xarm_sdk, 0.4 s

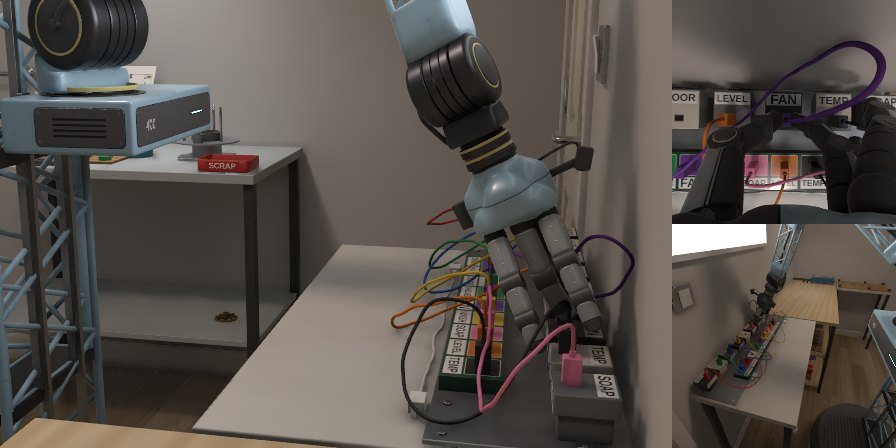R 760 -297 90, 47 -3 -88, -6 -100 0, 6, tips 0 -13 174, 30 107 170, 0 16 177, -30 107 170. Base. Camera 673 -1274 394, -17 96 -22, 98 18 0
arm.set_servo_cartesian([759.6, -297.2, 89.9, 179.9, -28.1, -3.1])
arm.set_gripper_position(35)
arm.move_thumb(0.0, -13.5, 174.3)
arm.move_index(30.3, 107.0, 170.2)
arm.move_middle(0.0, 16.1, 177.4)
arm.move_ring(-30.3, 107.2, 170.0)
base.move(0.0, 0.0, 0.0)

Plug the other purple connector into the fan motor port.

arm.set_servo_cartesian([761.6, -296.6, 72.9, 180.0, -27.8, -3.1])
arm.set_gripper_position(0)
arm.move_thumb(0.0, 15.6, 157.8)
arm.move_index(30.3, 99.0, 175.2)
arm.move_middle(0.0, -30.7, 148.0)
arm.move_ring(-30.3, 99.2, 175.0)
